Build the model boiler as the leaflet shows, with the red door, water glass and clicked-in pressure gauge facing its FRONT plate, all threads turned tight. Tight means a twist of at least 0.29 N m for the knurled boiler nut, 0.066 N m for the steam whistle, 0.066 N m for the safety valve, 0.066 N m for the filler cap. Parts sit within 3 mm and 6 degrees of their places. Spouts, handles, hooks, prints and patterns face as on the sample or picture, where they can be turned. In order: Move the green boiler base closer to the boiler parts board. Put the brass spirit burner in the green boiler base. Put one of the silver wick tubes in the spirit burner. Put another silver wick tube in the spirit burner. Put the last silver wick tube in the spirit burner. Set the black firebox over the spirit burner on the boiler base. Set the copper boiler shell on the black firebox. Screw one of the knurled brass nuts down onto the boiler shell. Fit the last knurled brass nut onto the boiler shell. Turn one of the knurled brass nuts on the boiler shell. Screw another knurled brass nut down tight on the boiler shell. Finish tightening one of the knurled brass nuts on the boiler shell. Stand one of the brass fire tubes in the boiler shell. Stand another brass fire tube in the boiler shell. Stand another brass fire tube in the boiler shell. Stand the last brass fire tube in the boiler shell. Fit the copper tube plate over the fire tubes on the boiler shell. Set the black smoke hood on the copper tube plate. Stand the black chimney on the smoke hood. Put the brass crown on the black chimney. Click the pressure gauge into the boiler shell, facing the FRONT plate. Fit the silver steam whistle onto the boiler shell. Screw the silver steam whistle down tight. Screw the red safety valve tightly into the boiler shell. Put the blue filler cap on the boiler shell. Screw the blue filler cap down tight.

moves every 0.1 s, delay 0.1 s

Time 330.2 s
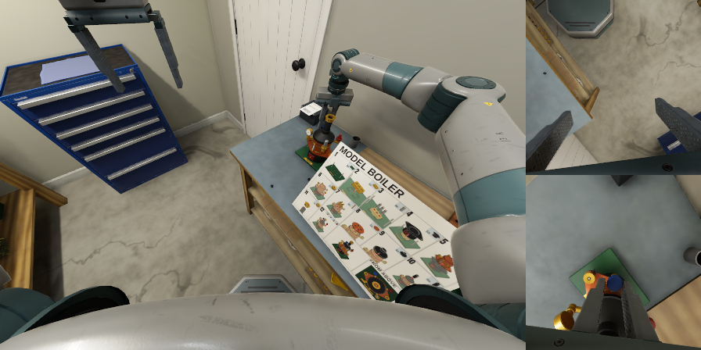C554 R570629412501600500599500484025e604552334 L431555359500600500401500484128e371501300

R506499512
R505499511
R503499506
hold
hold
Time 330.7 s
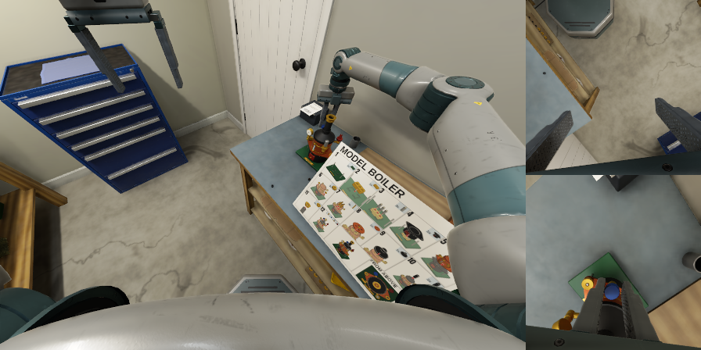C554 R571629416500600499599500484025e600553336 L431555359500600500401500484128e371501300

hold
R503499502
R503499504
R500500504
R497500501
